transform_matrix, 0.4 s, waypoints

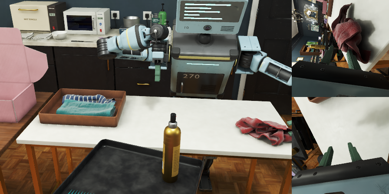R 458 -227 992, 27 0 -96, -96 1 -27, 45. L 632 331 868, 10 -95 -30, -3 30 -95, 41. Base. Camera 1688 -160 1477, -90 -9 -43, -10 99 1
right matrix: -0.008 -0.963 0.270 0.458 -1.000 0.009 0.003 -0.227 -0.005 -0.270 -0.963 0.992; gripper: 0.045
left matrix: -0.995 -0.033 0.096 0.632 -0.102 0.301 -0.948 0.331 0.003 -0.953 -0.303 0.868; gripper: 0.041
base: 0.000 0.000 0.000

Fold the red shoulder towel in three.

left matrix: -0.995 -0.033 0.096 0.623 -0.102 0.301 -0.948 0.322 0.003 -0.953 -0.303 0.871
